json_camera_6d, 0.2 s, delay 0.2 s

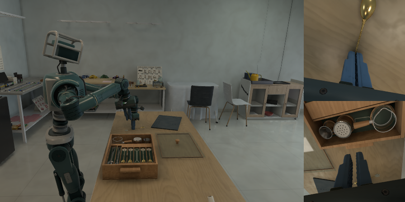R -133 96 1256, 14 90 42, -99 16 -2, 8. L -136 195 1587, -2 97 25, 48 23 -84, 1. Base. Camera 1577, 2 -97 -25
{"right": {"position": [-0.133, 0.096, 1.256], "rotation": [0.080, 0.408, -0.910, -0.987, 0.159, -0.015], "gripper": 0.008}, "left": {"position": [-0.136, 0.195, 1.587], "rotation": [0.875, -0.104, 0.473, 0.484, 0.230, -0.844], "gripper": 0.001}, "base": [0.000, 0.000, 0.000]}

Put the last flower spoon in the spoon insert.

{"right": {"position": [-0.134, 0.095, 1.258], "rotation": [0.095, 0.430, -0.898, -0.987, 0.158, -0.029], "gripper": 0.048}, "left": {"position": [-0.135, 0.191, 1.585], "rotation": [0.875, -0.105, 0.473, 0.484, 0.230, -0.845], "gripper": 0.000}, "base": [0.000, 0.000, 0.000]}
